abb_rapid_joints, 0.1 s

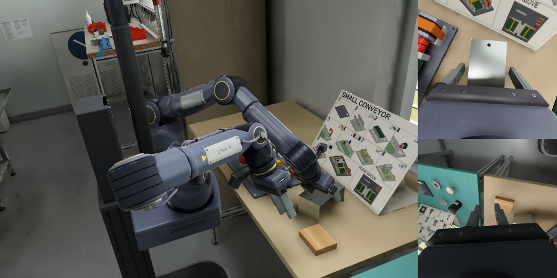R joints -52 -47 -54 140 -81 76 18, 257 -413 186, 28 -32 -91, -12 93 -36, 32. L joints -52 85 8 52 121 -66 104, 483 -257 64, 51 18 -84, 34 -94 0, 102. Torso joints 577. Base. Camera -95 -1020 789, 24 85 -47, 94 -32 -11
T_ROB_R: MoveAbsJ [-52.3,-46.7,-54.3,140.4,-81.3,75.7,18.3], vmax, fine, tool0;
T_ROB_R: g_MoveTo 31.7;
T_ROB_L: MoveAbsJ [-52.3,84.8,8.4,51.8,121.2,-65.8,104.5], vmax, fine, tool0;
T_ROB_L: g_MoveTo 102.4;
Set_torso [577.5];
Set_base [0.0,0.0,0.0];

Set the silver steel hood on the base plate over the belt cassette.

T_ROB_L: MoveAbsJ [-52.3,84.9,8.5,51.5,121.3,-65.9,104.3], vmax, fine, tool0;
T_ROB_L: g_MoveTo 62.4;
Set_base [-0.1,0.0,0.0];
